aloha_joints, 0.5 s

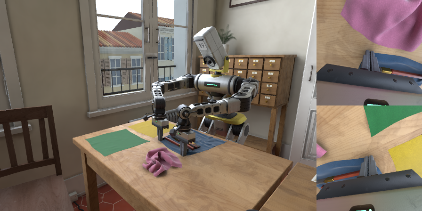R joints 84 14 -93 66 87 -84 -116, 534 -63 754, 0 0 -100, -22 -98 0, 2. L joints 83 18 -89 54 85 -85 -153, 579 144 754, 0 0 -100, -17 -99 0, 2. Torso joints 273. Base. Camera 1269 690 1210, -67 -70 -24, -72 69 -1
[1.444, 0.319, -1.559, 0.949, 1.489, -1.483, -2.674, 0.02, 1.470, 0.247, -1.628, 1.146, 1.517, -1.458, -2.019, 0.02, 0.273, 0.000, 0.000, 0.000]

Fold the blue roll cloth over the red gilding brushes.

[1.476, 0.380, -1.523, 1.081, 1.493, -1.539, -2.288, 0.00, 1.507, 0.273, -1.591, 1.227, 1.528, -1.514, -1.648, 0.00, 0.273, 0.000, 0.000, 0.000]
